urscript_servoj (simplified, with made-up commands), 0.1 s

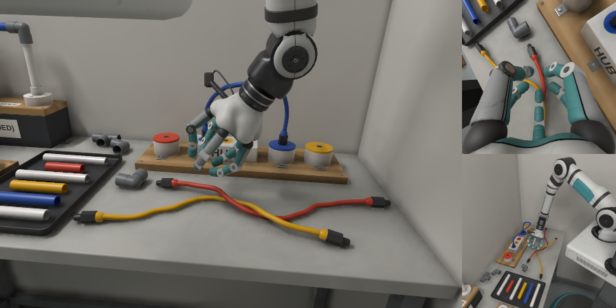R joints 5 57 107 55 41 9, 498 100 78, -11 55 -83, 41 -74 -54, 38, tips 0 -27 147, 25 -8 146, 15 22 146, -16 22 147, -26 -9 147. Torso joints 891. Base. Camera 42 -190 321, 82 42 -39, 47 -88 4
servoj([0.0815, 0.9980, 1.8665, 0.9611, 0.7128, 0.1524])
rq_move(194)
set_thumb([0.000, -0.027, 0.147])
set_index([0.025, -0.008, 0.146])
set_middle([0.015, 0.022, 0.146])
set_ring([-0.016, 0.022, 0.147])
set_little([-0.026, -0.009, 0.147])
set_torso([0.891])
set_base([0.000, 0.000, 0.0000])

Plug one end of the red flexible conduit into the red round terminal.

servoj([0.0523, 1.0101, 1.8701, 1.0054, 0.7206, 0.2862])
set_index([0.025, -0.008, 0.147])
set_ring([-0.016, 0.022, 0.146])
set_base([0.000, 0.000, 0.0001])
